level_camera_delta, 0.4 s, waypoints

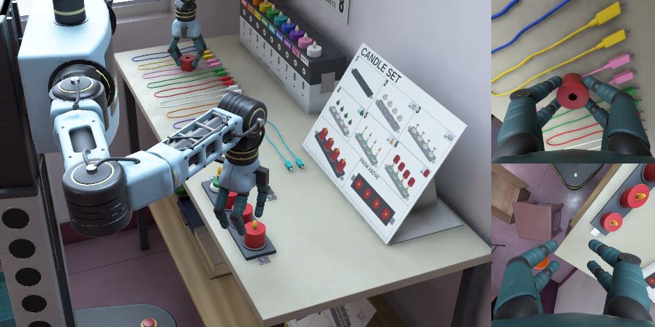R -6 854 1091, 0 100 0, 51 0 86, 43, tips 19 -30 131, 19 30 131, -19 30 132, -19 -30 131. L -175 984 2028, 0 100 0, 100 0 -9, 29, tips 19 22 131, 19 -23 131, -19 -23 131, -19 23 132. Base. Camera 1015, 0 56 83, 100 0 0

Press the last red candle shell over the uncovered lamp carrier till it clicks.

R500500499500500500501i500500500m500500500r500500500 L500502499500500500481t500482492i500528488m500528488r500473487 B500500500
